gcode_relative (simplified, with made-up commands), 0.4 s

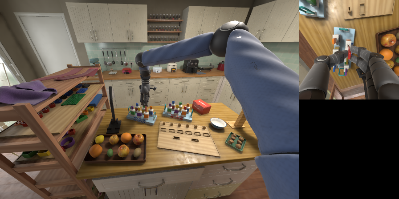R 854 -45 197, -3 0 -100, -91 41 3, 3, tips 0 -13 177, 15 12 178, -15 12 178. Base. Head -5 30. Camera 148 -12 640, 86 -8 -50, -9 -100 0

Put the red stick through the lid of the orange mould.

G91 G1 X0.8 Y-1.0 Z-9.5 A0.0 B0.0 C0.5 S0.0
